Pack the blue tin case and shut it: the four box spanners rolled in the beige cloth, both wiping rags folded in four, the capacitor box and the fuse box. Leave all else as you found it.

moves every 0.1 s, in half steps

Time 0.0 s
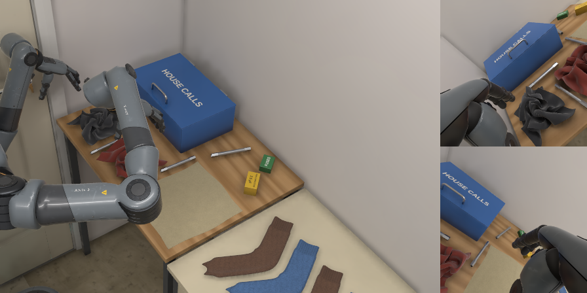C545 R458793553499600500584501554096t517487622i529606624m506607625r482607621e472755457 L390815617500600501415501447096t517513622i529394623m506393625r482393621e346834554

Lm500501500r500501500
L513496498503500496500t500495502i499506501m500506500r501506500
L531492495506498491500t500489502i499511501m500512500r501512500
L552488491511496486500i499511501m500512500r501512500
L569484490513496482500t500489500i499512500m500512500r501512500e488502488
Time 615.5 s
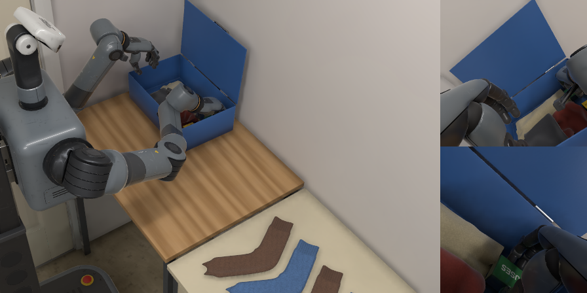C545 R512855634515599506580484559036t516520624i526573624m506573624r485572621e481796526 L458804639514598511423517439034t517479623i526428625m506428624r485428621e384831594

hold
R500502500
hold
Rt502512498
hold
Rt501507499i500497500m500497500r500499500
Rt500501500i500499500m500499500r500499500
Rt500499500i500501500m500501500r500501500
Rt500498500i500501500m500502500r500502500
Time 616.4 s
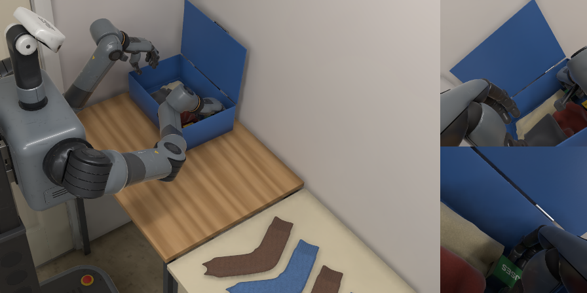C545 R512855634515599506579484559038t516519624i526573625m506573624r485573621e481796526 L458804639514598511423517439034t517479623i526428625m506428624r485428621e384831594

Rt500498500i500502500m500503500r500503500
Rt500498500i500503500m500503500r500503500
Rt500497500i500503500r500503500
Rr500503500
hold
Rm500501500
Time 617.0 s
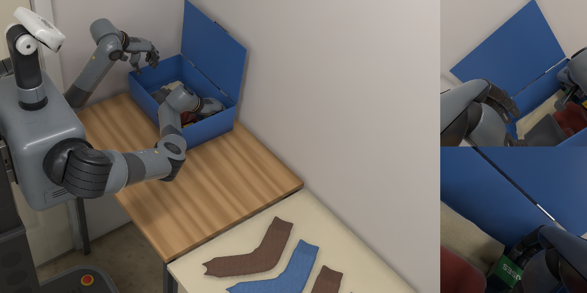C545 R512855634515599506579484559046t516515624i526577625m506578624r485578621e481796526 L458804639514598511423517439034t517479623i526428625m506428624r485428621e384831594

R500498500
Rt501500500
R500498500
R500498500
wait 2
R498488500
R498474500
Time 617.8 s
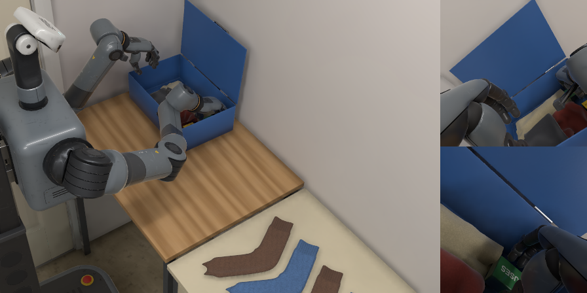C545 R512853634515599506579484559046t517515624i526577625m506578624r485578621e481796526 L458804639514598511423517439034t517479623i526428625m506428624r485428621e384831594

R496462499
R496454501498500500500
R496450499
R494452497498500498500
R494452497
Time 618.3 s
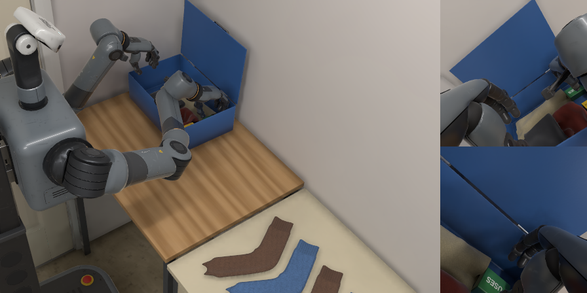C545 R511841634516599505579484559046t517515624i526577625m506578624r485578621e485793525 L458804639514598511423517439034t517479623i526428625m506428624r485428621e384831594

R494450497e517480497
R493452495
R491452494
R493454495
R493454495
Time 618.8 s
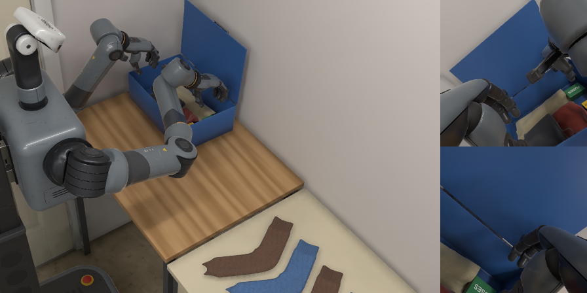C545 R509827632516599506579484559046t517515624i526577625m506578624r485578621e489789524 L458804639514598511423517439034t517479623i526428625m506428624r485428621e384831594

R495462495
R496470497
R498484500
hold
hold
R500496500 L500496500
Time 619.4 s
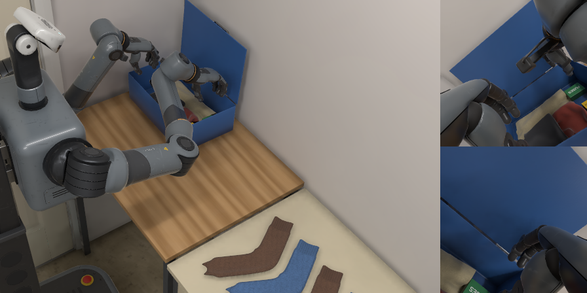C545 R509822632516599505579484559046t517515624i526577625m506578624r485578621e490787524 L458804639514598511423517439034t517479623i526428625m506428624r485428621e384831594

R500484498e502482500 L500484500e500486500
R500470498e502466498 L500470500e498468498
R498458500e500456500 L498456498e500458500
R498450500e500454502 L498448498e507456505
R500448500e502456502 L500448500e507456505
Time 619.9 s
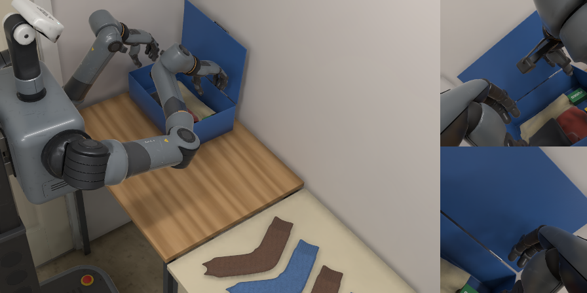C545 R508813632516599505579484559046t517515624i526577625m506578624r485578621e490778524 L458794639514598511423518439034t517479623i526428625m506428624r485428621e385822595

R502456500e500458500 L500458500e500458502
R500460500e500460500 L500462500e498460500
R498462500e500460500 L500462500e498460498
R500460498e500460500 L500460500e500460500
R500458498e500460500 L500458498e500460500
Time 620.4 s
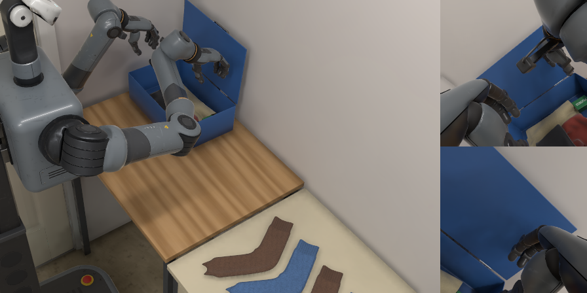C545 R509801632516599505579484559046t517515624i526577625m506578624r485578621e490767524 L458783639514598511423517439034t517479623i526428625m506428624r485428621e385811595

R500462500e500460500 L500462498e498460498
R500474500e498464500 L500472500e489464492
R500488500 Le491480492
hold
L500500500
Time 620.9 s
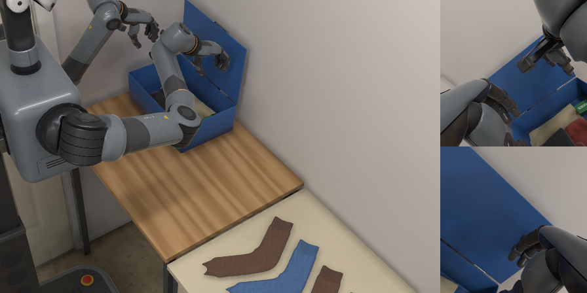C545 R508796632516599505579484559046t517515624i526577625m506578624r485578621e490760524 L458777639514598511423517439034t517479623i526428625m506428624r485428621e384804594

hold
hold
R503498492507502505500t500503500i500498500m500499501r500498500
R509498485515502509500t500508500i499492500m500493501r501492500
R516498476520504512500t500508500m500492500
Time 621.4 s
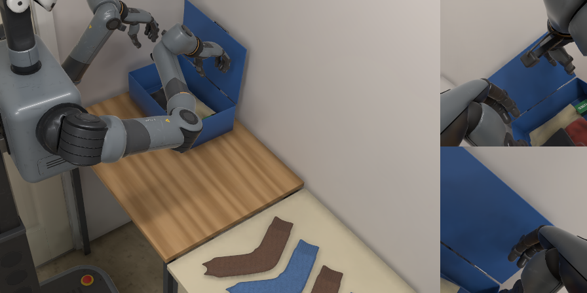C545 R509796631514599509580484558044t517516624i526576625m506577625r485577621e491762520 L458777640514598511423517439034t517479623i526428625m506428624r485428621e384804594

R521498471524506514500t500505499i500498499m500499499
R524498470527504517500t500501500i500498500m500498500
R521498471527504517500t500503500i500496500m500495500r500496500
R519498471528506515500i500497500m500496500
R519500471528506515500t500504500i500497500m500496500
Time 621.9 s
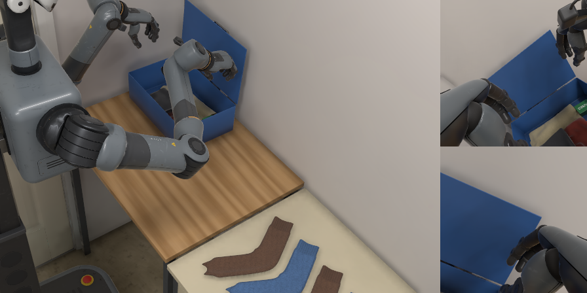C545 R515795623500594535586482549028t517524624i525568625m506568624r486568621e495771505 L458777639514598511423517439034t517479623i526428625m506428624r485428621e384804594

R521500471527504517500t500504500i500498500m500499500e504526444
R521500471527504517500t500501500i500499500m500498500e502524445
R522500469528506515500t500503500i500499500
R521500471528506515500t499500500
R521500475527506517500
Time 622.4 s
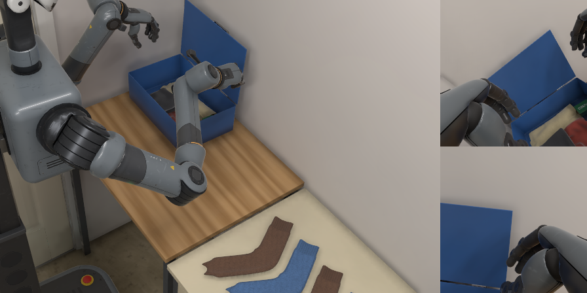C545 R520794616489580558590484539022t517528624i525566624m506566624r486567621e494779490 L458777639514598511423517439034t517479623i526428625m506428624r485428621e384804594

R520500481527504517500t500499500
R522498492526504515500
R524496502528506515500
R523494510527506517500
R522494514527506517500
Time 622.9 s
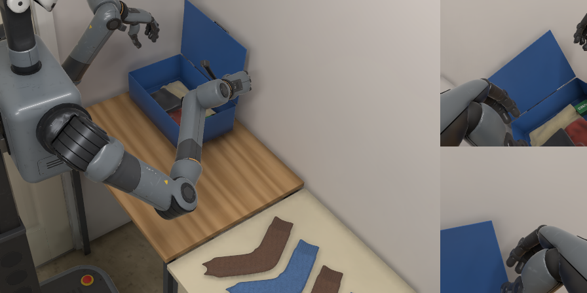C545 R526792615481560578594489531023t517527624i525566624m506566624r486567621e489786485 L458777639514598511423517439034t517479623i526428625m506428624r485428621e384804594

R524494516528506515500
R524494516528506515500
R522494514528506515500
R522494514528506515500
R524494516528506515500
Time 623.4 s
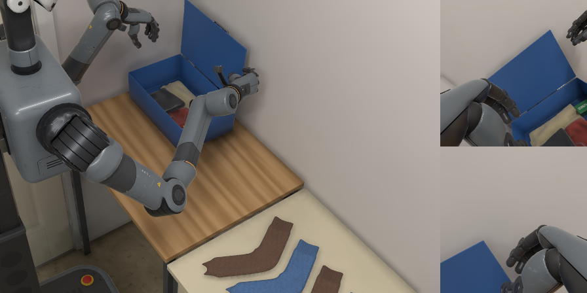C545 R533789620478535591597496524023t517527624i525566624m506566624r486567621e482791491 L458777639514598511423517439034t517479623i526428625m506428624r485428621e384804594

R524494516529506517500
R522494516529506517500
R522494516527506517500
R518496513522504512500
R512496510517504509500
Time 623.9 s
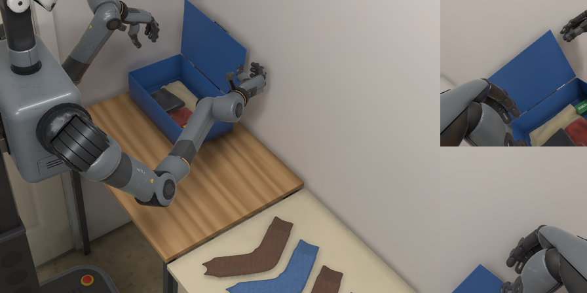C545 R539787624479509597598505520023t517527624i525566624m506566624r486567621e475793500 L458777639514598511423517439034t517479623i526428625m506428624r485428621e384804594

hold
hold
hold
R500500500
hold
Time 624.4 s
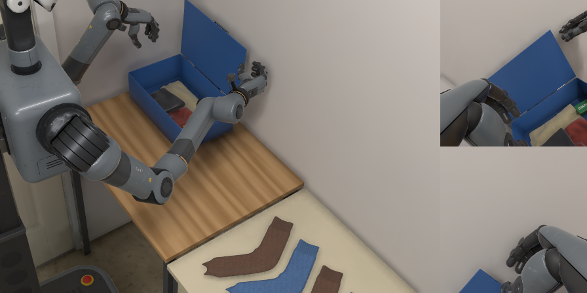C545 R540787625481503598598507519023t517527624i525566624m506566624r486567621e474794501 L458777639514598511423517439034t517479623i526428625m506428624r485428621e384804594

R499500506
R498498512
R495498517
R495500519
R492500521
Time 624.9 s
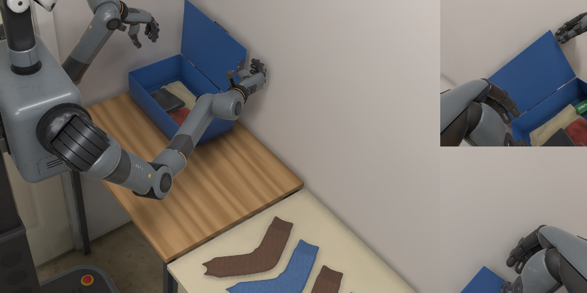C545 R539787629480503598598507519023t517527624i525566624m506566624r486567621e473793505 L458777639514598511423517439034t517479623i526428625m506428624r485428621e384804594

R490500521
R489500518
R487500518
R485498518
R485498518e493496515
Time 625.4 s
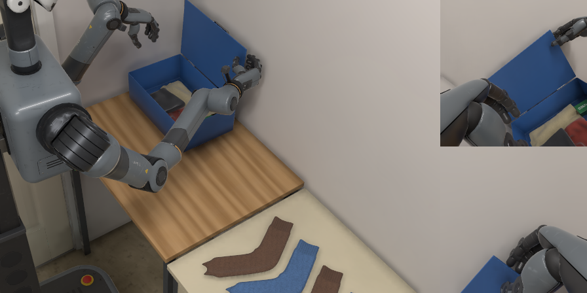C545 R535787634481503598598507519023t517527624i525566624m506566624r486567621e470792510 L458777639514598511423517439034t517479623i526428625m506428624r485428621e384804594

R489500514e498496512
R492500511e496496509
Re497498506
hold
R500500500
hold
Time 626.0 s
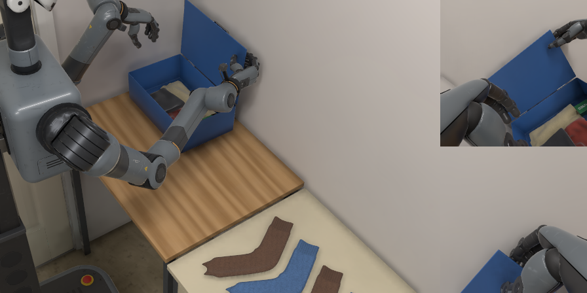C545 R534787637481503598598507519023t517527624i525566624m506566624r486567621e469791512 L458777639514598511423517439034t517479623i526428625m506428624r485428621e384804594

Rt500503500i500498500m500498500r500497500
Rt500505500i500496500m500495500r500495500
Rt500505500i500496500r500495500
Rt500501500i500499500m500501500
Rt500505499i500497500m500499500
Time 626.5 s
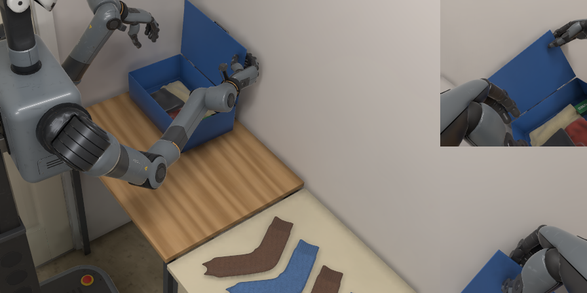C545 R534787637481504598598507519015t517531624i525563625m506563624r486561621e469791512 L458777639514598511423517439034t517479623i526428625m506428624r485428621e384804594

Rt500502500i500498500m500498500
Rt500503499m500498500
Rt501507498i500496499m500497499
Rt500499500i500499500m500499500
Ri500501500
Ri500502501
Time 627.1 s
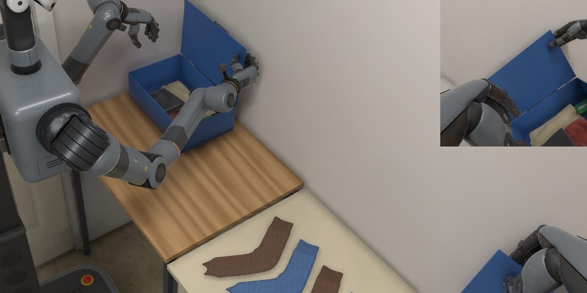C545 R534787637481504598598507519010t517534623i525560624m506560624r486561621e469791512 L458777639514598511423517439034t517479623i526428625m506428624r485428621e384804594

hold
hold
R493500495505498497500
R486500489508496491500
R478500484510496488500
R475500481513494484500
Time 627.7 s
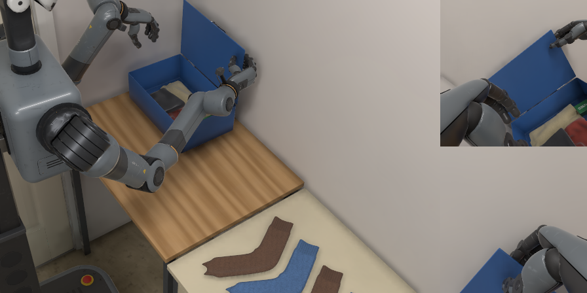C545 R531787635479500598598500521011t517533623i525561625m506560624r486561621e467793510 L458777639514598511423517439034t517479623i526428625m506428624r485428621e384804594

R473504479513492482500
R471504479513492482500
R473506479513494482500
R473508479513494482500
R473510481511494482500
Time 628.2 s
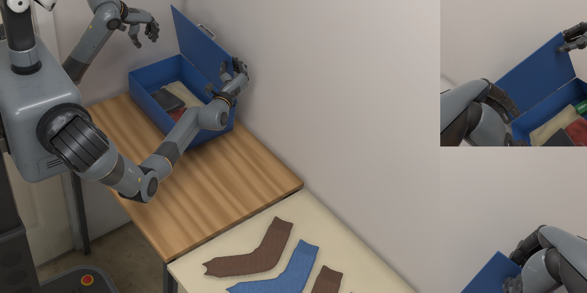C545 R524788629472492596595480526011t517533623i525561625m506560624r486561621e464797505 L458777639514598511423517439034t517479623i526428625m506428624r485428621e384804594

R475510481512492480500
R475512481511492482500
R475512481513494482500
R477514482511494482500
R477516482512494480500
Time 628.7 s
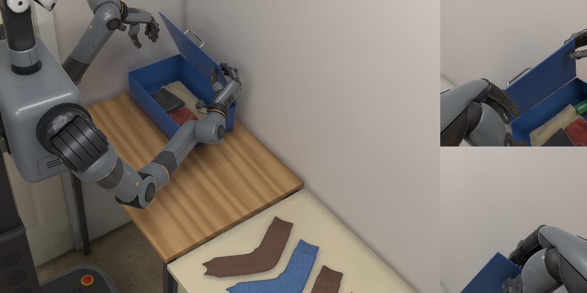C545 R516791623465488593588461528012t517533623i525561625m506560624r486561621e463799502 L458777639514598511423517439034t517479623i526428625m506428624r485428621e384804594

R477516482512494480500
R477518482511492482500
R478520484511492482500
R480518484512494480500t500502500
R480520484510496479500
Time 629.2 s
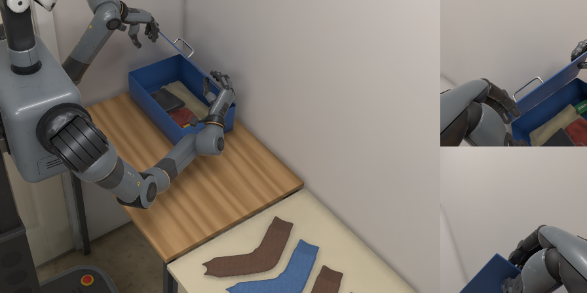C545 R510796618458485589577442527012t517532624i525561625m506560624r486561621e464798502 L458777639514598511423517439034t517479623i526428625m506428624r485428621e384804594

R480522484510494479500
R482522485510494479500t499502500
R484522487509496481500
R488520490507496485500
R491514494506496487500
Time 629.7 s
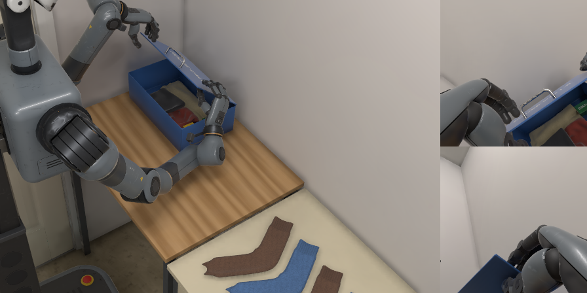C545 R504802614452486586564427524012t516532624i525561625m506560624r486561621e466796504 L458777639514598511423517439034t517479623i526428625m506428624r485428621e384804594

R494506497t500503500
hold
hold
hold
Rt501502499 L510500502t500498500i500503500m500502500r500503500
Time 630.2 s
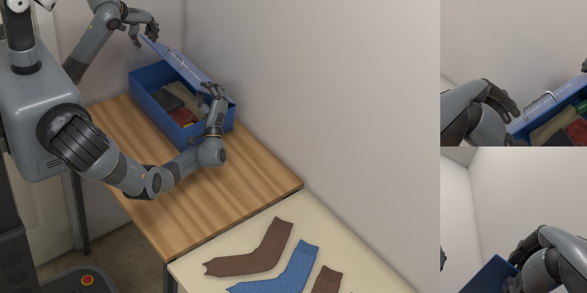C545 R504803614450486586561425523011t516533624i525561625m506560624r486561621e467795506 L458777639514598511423517439034t517479623i526428625m506428624r485428621e384804594

L520502502500502500500t500497500i500502500m500501500
L530502503t501489498i500506499m500503499r500503500
R500500500t501502499 L536504504500502500500t500500501i500501500m500500501
L540504505t501494499i500505499m500503500
Rt501502499 L540504505500502500500t500503501i500499500m500501500
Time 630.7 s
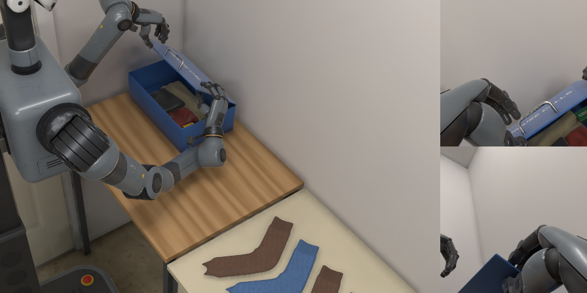C545 R504803614450486586561425524011t517533624i525561625m506560624r486561621e467795506 L466778640513599511422517440026t517474623i525432624m506430625r485431621e389802596

L540504505m500502500
L538506505500502498500i500498501
L537510507500502500500
L535514510
L532516512498500502500
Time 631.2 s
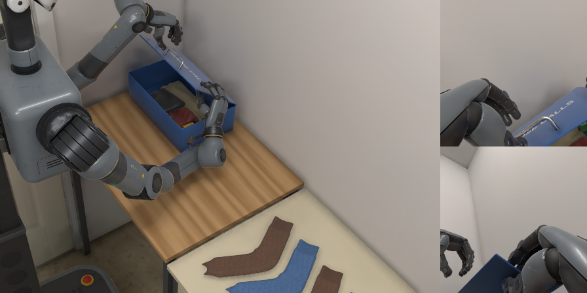C545 R504803614450486586561425524011t517533623i525561625m506560624r486561621e467795506 L478781643513599510421516441027t517475623i525432625m506432625r485431621e394800598

L530520511
L525526510
L515534507500500500500
L506538501
L500538500500500500500
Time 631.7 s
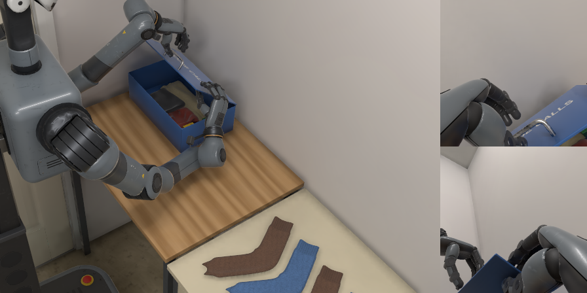C545 R504803614450486586561425524011t517533623i525561625m506560624r486561621e467795506 L482789644512599509420515441027t517475623i525432625m506432625r485431621e394801597

Rt500502500 L498532500
L498522500
L498512500
hold
L500500498
Rt500503499
Lt500498500i500504500m500503500r500503500
